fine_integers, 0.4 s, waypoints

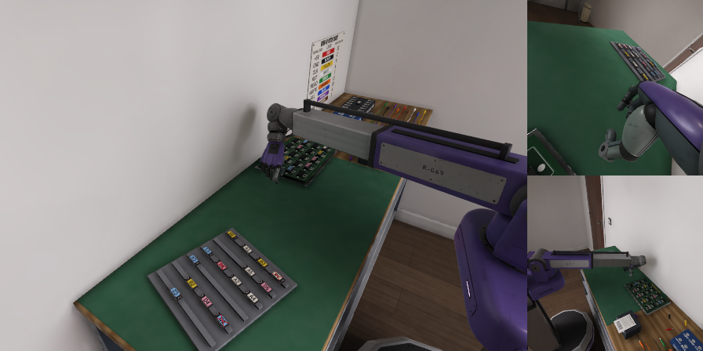R 660 -237 45, -10 0 -99, -9 100 1, 18, tips 17 21 105, 17 74 105, 6 36 82, -8 30 72, -18 31 64. Base. Camera 393 607 654, 30 -78 -55, -93 -37 2
66016,-23684,4489,1432,-30350,-59,1833,1715,2146,10469,1726,7388,10503,616,3570,8240,-803,3004,7167,-1785,3092,6424,0,0,0

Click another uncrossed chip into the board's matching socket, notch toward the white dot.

66099,-11231,4509,5341,-30280,-37,1845,1748,2143,10482,1717,7395,10504,620,3592,8600,-841,3150,7651,-1795,3204,7040,22,-2,0
